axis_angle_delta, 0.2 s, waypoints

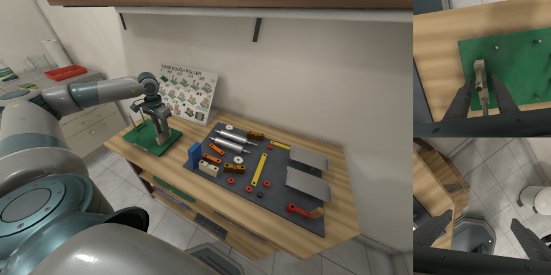R 405 -445 184, 0 0 -100, -69 -72 0, 128. L 470 485 69, 0 0 -100, 0 100 0, 42. Base. Head 29 44. Camera 125 40 546, 63 35 -70, 49 -87 0

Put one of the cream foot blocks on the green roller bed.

right position: 0.0 0.0 0.0; rotation: 0.98 -0.21 -0.03 0.1
left position: 0.0 0.0 0.1; rotation: -0.78 -0.56 0.30 0.1
base: 0.0 0.0 0.0
head: -0.1 0.0
